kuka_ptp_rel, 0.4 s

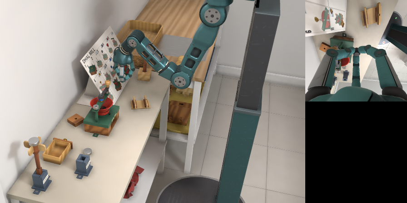R joints 2 12 120 -12 -93 -166, 469 -35 211, 1 0 -100, -94 35 -1, 12, tips 0 -12 151, 13 7 151, -14 8 151. Torso joints 786. Base. Camera -31 1494 1229, 18 -79 -58, -97 -25 4

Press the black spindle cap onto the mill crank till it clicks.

PTP_REL {A1 -10.13, A2 8.76, A3 -8.86, A4 -0.92, A5 -0.71, A6 1.47}
GRIP(42.9)
SET_index({index_x -1.1, index_y 0.9, index_z 0.9})
